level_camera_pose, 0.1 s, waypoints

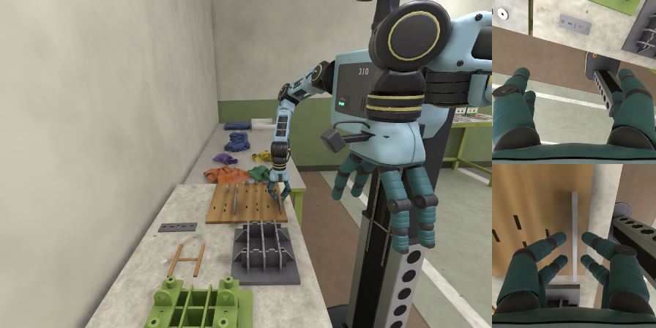R 133 527 994, 0 100 0, 100 0 -1, 19, tips 19 -17 131, 19 18 131, -19 17 131, -19 -17 131. L 179 191 306, 0 100 0, -23 0 97, 112, tips 19 66 131, 19 -66 131, -19 -66 131, -19 66 131. Base. Camera 583, -1 35 94, 100 3 0
R533632499500600500600500499019t500500500i500500500m500500500r500500500 L545548326500600500477500597112t500500500i500500500m500500500r500500500 B500500500

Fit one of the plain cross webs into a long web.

R533634499501600500600499500019t500499500i500500499m500501499r500499500
